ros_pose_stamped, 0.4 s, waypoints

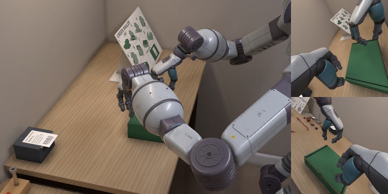R 604 -36 148, -6 7 -100, 95 32 -3, 24, tips 21 35 153, 30 80 155, 6 80 155. L 712 127 140, 2 0 -100, -63 78 -1, 30, tips 22 -33 153, 30 -82 154, 6 -84 155. Base. Camera 327 1342 1028, 21 -81 -54, -97 -26 1
right_pose: {position: {x: 0.6044, y: -0.0360, z: 0.1476}, orientation: {x: -0.582, y: -0.812, z: -0.013, w: 0.045}}
right_gripper: {position: 0.0244}
right_thumb: {thumb_x: 0.0214, thumb_y: 0.0349, thumb_z: 0.1533}
right_index: {index_x: 0.0298, index_y: 0.0798, index_z: 0.1548}
right_middle: {middle_x: 0.0060, middle_y: 0.0796, middle_z: 0.1547}
left_pose: {position: {x: 0.7119, y: 0.1270, z: 0.1400}, orientation: {x: -0.333, y: 0.943, z: -0.002, w: 0.008}}
left_gripper: {position: 0.0300}
left_thumb: {thumb_x: 0.0219, thumb_y: -0.0327, thumb_z: 0.1532}
left_index: {index_x: 0.0301, index_y: -0.0821, index_z: 0.1544}
left_middle: {middle_x: 0.0057, middle_y: -0.0841, middle_z: 0.1546}
base: {forward: 0.0000, left: 0.0000, turn_left: 0.000}

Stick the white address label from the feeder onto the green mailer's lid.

right_pose: {position: {x: 0.6208, y: -0.0470, z: 0.1679}, orientation: {x: -0.496, y: -0.867, z: -0.009, w: 0.033}}
right_gripper: {position: 0.0160}
right_thumb: {thumb_x: 0.0220, thumb_y: 0.0419, thumb_z: 0.1519}
right_index: {index_x: 0.0298, index_y: 0.0749, index_z: 0.1535}
right_middle: {middle_x: 0.0060, middle_y: 0.0767, middle_z: 0.1539}
left_pose: {position: {x: 0.6592, y: 0.2103, z: 0.1503}, orientation: {x: -0.555, y: 0.831, z: -0.011, w: 0.041}}
left_gripper: {position: 0.0293}
left_thumb: {thumb_x: 0.0218, thumb_y: -0.0330, thumb_z: 0.1531}
left_index: {index_x: 0.0302, index_y: -0.0831, index_z: 0.1550}
left_middle: {middle_x: 0.0057, middle_y: -0.0839, middle_z: 0.1546}
